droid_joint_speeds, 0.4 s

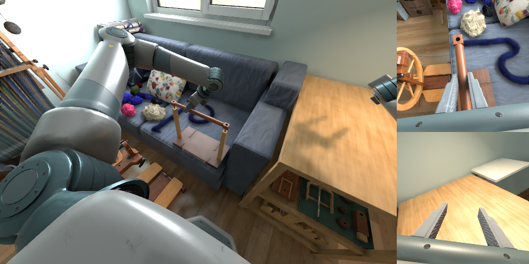R joints 74 32 -59 76 11 -74 -97, 933 -377 984, 82 -41 -39, -54 -78 -31, 70. L joints 103 43 -117 108 77 -101 -28, 584 395 829, 2 57 -82, 100 -3 0, 21. Torso joints 576. Base. Head 32 49. Camera 123 41 1298, 56 35 -75, 52 -85 0

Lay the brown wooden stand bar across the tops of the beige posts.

[0.00, 0.00, 0.00, 0.00, 0.00, 0.00, 0.00, 0.45, -0.04, 0.00, -0.01, -0.01, -0.04, 0.03, 0.02, 0.91, 0.000, 0.000, 0.000, 0.000, 0.00, 0.00]
